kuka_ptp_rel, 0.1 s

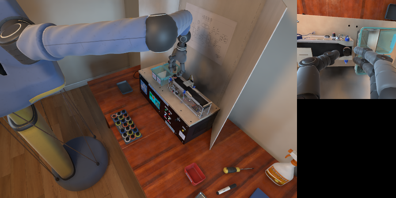R joints 108 51 -118 92 -72 14 48, 815 -423 400, 2 10 -100, 12 99 10, 37, tips 0 -30 177, 15 29 178, -15 29 178. Torso joints 896. Base. Camera 91 -1060 1077, 43 56 -71, 80 -60 1

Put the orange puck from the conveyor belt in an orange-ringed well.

PTP_REL {A1 -0.40, A2 -0.25, A3 0.02, A4 -0.39, A5 0.26, A6 -0.09, A7 -0.09}
GRIP(31.6)
SET_thumb({thumb_x 0.0, thumb_y 1.5, thumb_z -0.5})
SET_index({index_x 0.0, index_y -1.3, index_z -0.5})
SET_middle({middle_x 0.0, middle_y -1.3, middle_z -0.5})
